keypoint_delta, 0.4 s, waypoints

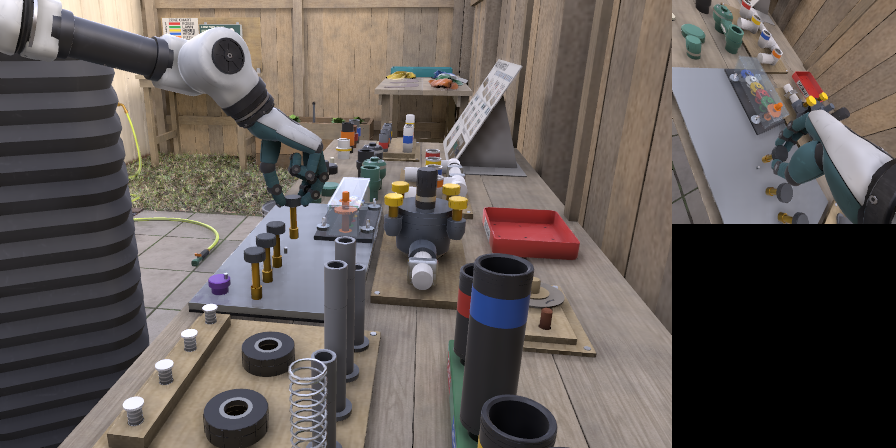R -63 223 763, 0 100 0, 91 0 41, 19, tips 16 29 124, 24 62 125, 6 62 125, -10 43 56, -22 42 51. Base. Camera 326, 0 33 94, 100 0 0

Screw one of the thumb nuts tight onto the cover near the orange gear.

R569466524520500495480501501t501514496i499492498m500492497r500500500l501499501
